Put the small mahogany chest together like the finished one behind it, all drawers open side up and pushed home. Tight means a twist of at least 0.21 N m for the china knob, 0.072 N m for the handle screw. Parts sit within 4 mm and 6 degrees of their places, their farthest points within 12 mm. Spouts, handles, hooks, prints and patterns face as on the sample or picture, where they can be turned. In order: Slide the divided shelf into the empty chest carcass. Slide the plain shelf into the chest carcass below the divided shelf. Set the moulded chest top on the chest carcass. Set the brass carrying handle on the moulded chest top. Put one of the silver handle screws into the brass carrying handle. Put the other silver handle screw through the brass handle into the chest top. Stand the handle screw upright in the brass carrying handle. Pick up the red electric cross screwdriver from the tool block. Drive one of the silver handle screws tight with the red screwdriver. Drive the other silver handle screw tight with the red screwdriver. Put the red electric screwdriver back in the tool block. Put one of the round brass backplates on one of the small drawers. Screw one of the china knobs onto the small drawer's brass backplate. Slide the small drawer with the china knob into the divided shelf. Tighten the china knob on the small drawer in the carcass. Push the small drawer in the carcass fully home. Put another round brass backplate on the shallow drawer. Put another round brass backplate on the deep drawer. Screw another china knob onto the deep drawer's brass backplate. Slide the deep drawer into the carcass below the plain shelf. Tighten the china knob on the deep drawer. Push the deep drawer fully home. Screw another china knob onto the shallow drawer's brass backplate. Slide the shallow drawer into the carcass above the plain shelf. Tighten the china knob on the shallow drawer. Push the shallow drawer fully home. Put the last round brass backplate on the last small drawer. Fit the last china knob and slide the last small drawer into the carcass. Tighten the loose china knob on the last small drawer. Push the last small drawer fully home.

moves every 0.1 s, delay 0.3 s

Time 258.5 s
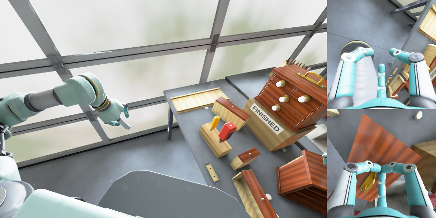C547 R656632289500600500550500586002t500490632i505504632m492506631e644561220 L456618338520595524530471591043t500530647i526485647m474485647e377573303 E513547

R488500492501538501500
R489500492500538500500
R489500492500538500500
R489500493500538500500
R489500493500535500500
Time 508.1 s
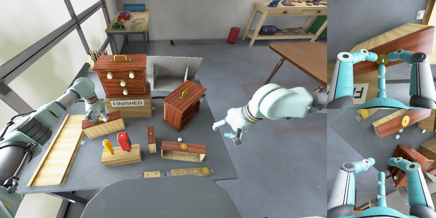C547 R565621329483595527448468579037t500474646i522513646m477513646e634545279 L409655371500600500413500451026t500522632i518491632m482490632e398587301 E496547

R535526502 L505459488504500498500t500506500i506496500m494496500
R526519501 L510451477507500497500t500504500i505496500
R515510500 L515448464509500496500
R506503499500500499500 L518448456510500495500
L520450450511500494500
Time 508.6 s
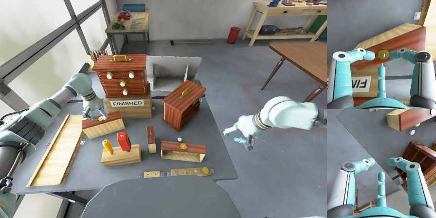C548 R580634330483595527448468579037t500474646i522513646m477513646e638554268 L410644368501600504413503451040t500529632i524487632m476486632e390584297 E496547

L522451449511500494500
L522454451511500494500
L520458456510500495500
L516466465509500495500
L512474474507500496500
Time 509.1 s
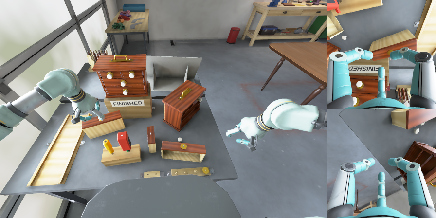C547 R582635331484595527448468579037t500474646i522513646m477513646e639554268 L419623350508598520414517453043t500530632i526486632m475485632e373576282 E496547

L507484484
hold
hold
hold
hold
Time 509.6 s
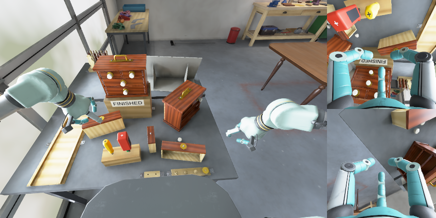C547 R582635331484595527448468579037t500474646i522513646m477513646e639554268 L424613340512595529415525454043t500530632i526486632m475485632e367572275 E496547

hold
B500501503
B501505512
B502511525
B504518539
R495498500 B505524551
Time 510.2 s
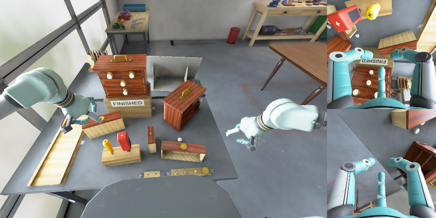C547 R582635331484595527448468579037t500474646i522513646m477513646e638554269 L424613340512595529415525454043t500530632i526486632m475485632e366572274 E496547

B505529562
B505532570
B505534576
B506536579
B505537581
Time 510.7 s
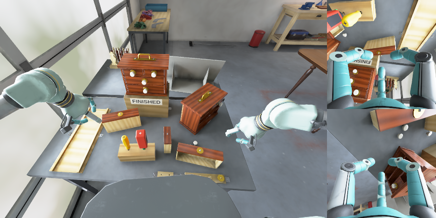C548 R581635331484595527447468579037t500474646i522513646m477513646e635554272 L423614340512595529415525454043t500530632i526486632m475485632e363572271 E496547

B505536580
B505534576
B506531569
B505527560
B504522549
